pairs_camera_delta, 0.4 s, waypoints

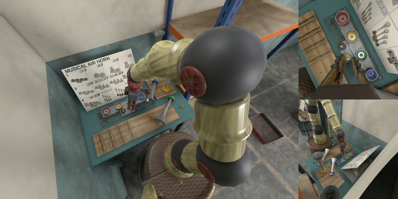R -116 36 789, -20 54 82, -3 -84 55, 26. Camera 774, 0 -51 -86

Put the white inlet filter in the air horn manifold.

position x=+1 y=-1 z=-1 rotation rx=+2.3 ry=-10.6 rz=-9.4
